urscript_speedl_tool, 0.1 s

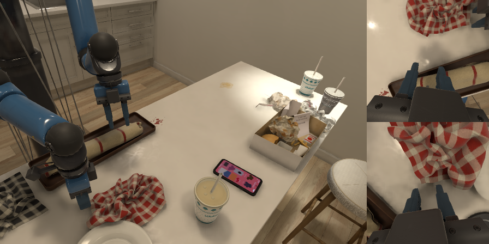R -224 602 379, 1 100 -1, 47 -2 -88, 32. L -155 473 565, 16 96 -24, -96 9 -28, 37. Base. Camera 1560, 6 63 78, 100 -9 0

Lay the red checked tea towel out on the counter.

speedl(in_tool([0.008, 0.002, 0.070, 0.01, 0.00, -0.18]), a=5) # right
rq_move(168) # right
speedl(in_tool([0.000, 0.000, 0.000, 0.00, 0.00, 0.00]), a=5) # left
rq_move(156) # left
set_base([0.000, 0.000, 0.00])
